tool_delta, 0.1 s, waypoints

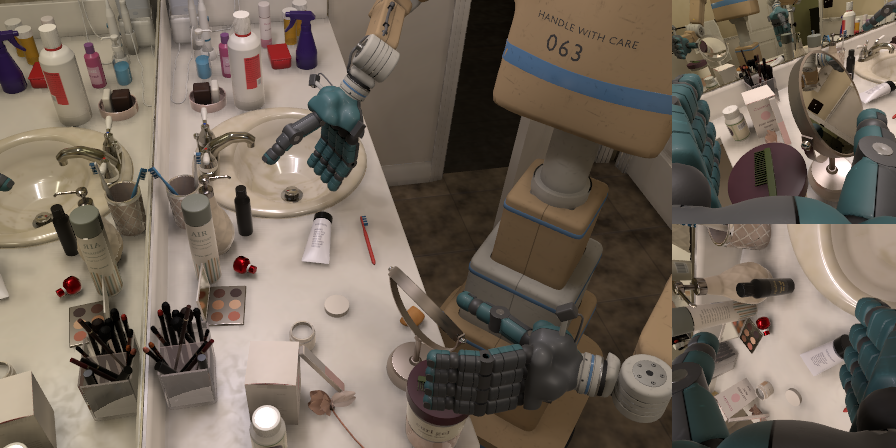R -63 867 1080, -57 77 -29, 61 63 48, 145, tips 0 -88 181, 43 84 184, 14 84 184, -14 84 184, -43 84 184. L 196 819 589, -92 10 37, 38 16 91, 156, tips 0 97 180, 43 -93 183, 14 -93 183, -14 -93 183, -43 -93 183. Camera 1039, 1 70 72, 100 -1 0

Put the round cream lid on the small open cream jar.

R489488549488510520476t500513499i500486499m500486499r500486499l500486499 L500500500500500500500
